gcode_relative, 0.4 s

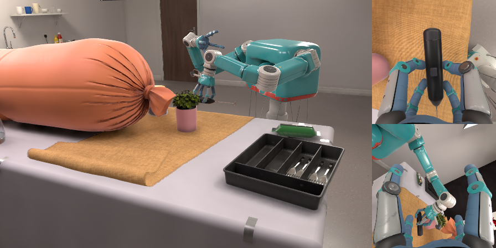R 390 -85 323, -28 96 -7, 92 29 25, 126, tips 0 -73 123, 72 0 123, 0 72 123, -72 0 123. L 548 135 87, 24 -7 -97, -8 -100 5, 37, tips 0 26 123, 27 0 123, 0 -24 122, -31 0 122. Camera 1124 1551 516, -30 -89 -34, -94 33 -3

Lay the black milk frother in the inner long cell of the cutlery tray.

T2 G91 G1 X-1.2 Y4.5 Z3.4 A0.0 B-0.5 C0.3 S22.1
